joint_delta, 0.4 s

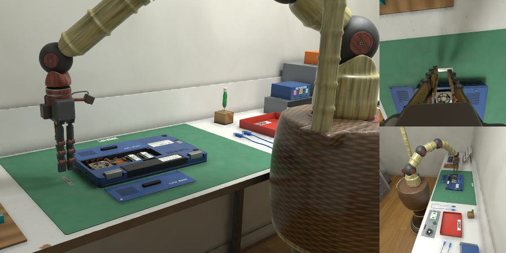R joints -51 49 23 56 0 51 -36, 501 585 58, -1 -1 -100, 100 -5 -1, 26. Torso joints 266. Base. Camera -498 965 448, 74 -61 -27, -63 -78 2

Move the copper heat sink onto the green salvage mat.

R532399540597502464771488 B500500500
